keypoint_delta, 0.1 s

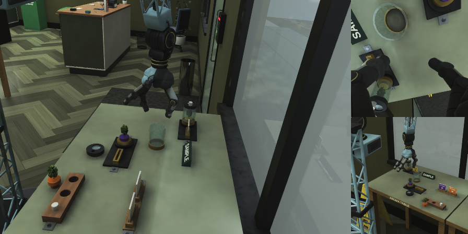R -35 466 949, 0 100 0, -91 0 41, 74, tips 0 -50 176, 30 125 157, 0 48 178, -30 125 157. Camera 1446, 4 46 89, 100 -8 0

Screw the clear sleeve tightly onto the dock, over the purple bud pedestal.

R501495494502500497496500504t500499500i500500500m500500500r500500500
